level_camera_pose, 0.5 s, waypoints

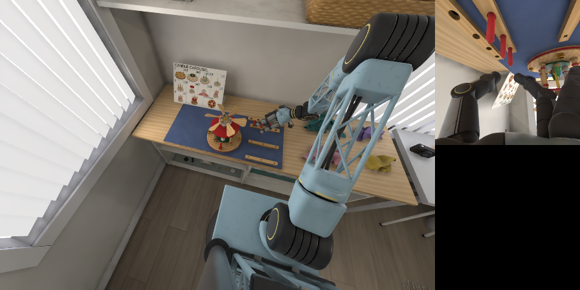R 331 758 662, -59 69 42, -61 -5 -79, 26, tips 0 -26 176, 30 123 159, 0 23 178, -30 125 157. Base. Camera 898, 0 86 51, 100 0 0
R583690415441569542439495421026t500500500i500500500m500500500r500500500 B500500500

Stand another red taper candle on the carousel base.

R584705417445569547432496427026t500499500i500503497m500501500
